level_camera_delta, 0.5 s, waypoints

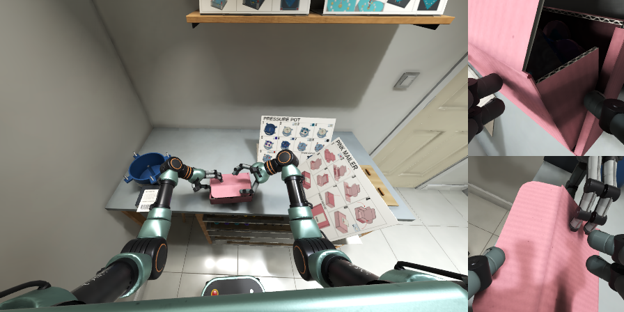R 22 603 386, -79 61 -2, -30 -35 89, 67, tips 0 -43 143, 12 41 144, -12 41 143. L -99 676 426, 67 73 14, -71 69 -14, 66, tips 0 40 143, 12 -43 145, -12 -43 145. Base. Head -3 48. Camera 1581, 0 74 67, 100 0 0

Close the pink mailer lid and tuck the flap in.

R498543513499501499499t500500500i500500500m500500500 L500516496498500498530t500530499i500500499m500500500 B500500500
